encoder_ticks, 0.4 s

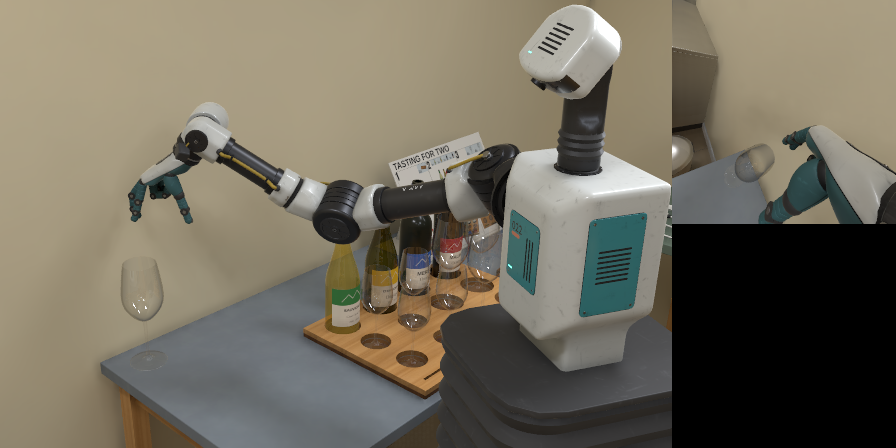R joints 54 43 65 25 -87 6, 551 -609 347, 0 0 -100, 89 -46 0, 96, tips 15 -9 124, 24 103 125, 6 103 125, -10 41 66, -22 39 59. Torso joints 403. Base. Camera 680 982 989, -28 -88 -39, -95 30 0
2665,2539,2792,2329,1063,2115,96,15,-9,124,24,103,125,6,103,125,-10,41,66,-22,39,59,403,0,0,2048

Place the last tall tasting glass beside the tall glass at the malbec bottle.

2664,2540,2795,2330,1062,2116,96,15,-9,124,24,103,125,6,103,125,-10,41,66,-22,40,58,403,44,3,2036
